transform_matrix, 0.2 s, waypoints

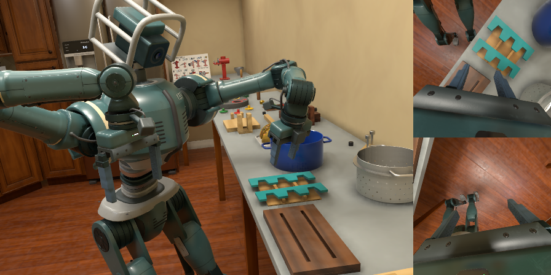R 320 -302 258, 0 -1 -100, 0 -100 1, 110. L 414 149 171, -33 14 -94, 37 93 1, 57. Base. Camera 860 -709 543, -61 73 -29, 78 62 -10
right matrix: 1.000 0.000 0.004 0.320 0.000 -1.000 -0.011 -0.302 0.004 0.011 -1.000 0.258; gripper: 0.110
left matrix: -0.869 0.372 -0.327 0.414 0.346 0.928 0.137 0.149 0.354 0.006 -0.935 0.171; gripper: 0.057
base: 0.000 0.000 0.000

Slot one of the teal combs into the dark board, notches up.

right matrix: 1.000 0.000 0.001 0.320 0.000 -1.000 -0.013 -0.302 0.001 0.013 -1.000 0.258
left matrix: -0.736 0.529 -0.423 0.389 0.453 0.849 0.273 0.181 0.503 0.009 -0.864 0.133
